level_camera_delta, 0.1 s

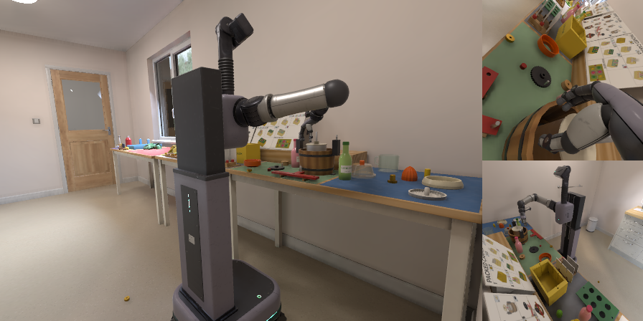R 328 74 1160, -2 100 3, -36 -3 93, 48, tips 12 9 105, 20 70 105, 6 70 105, -8 34 55. Base. Camera 998, -1 15 99, 100 3 0

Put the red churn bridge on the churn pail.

R457556468501465500501t500500500i500500500m500500501r500500500 B500500500
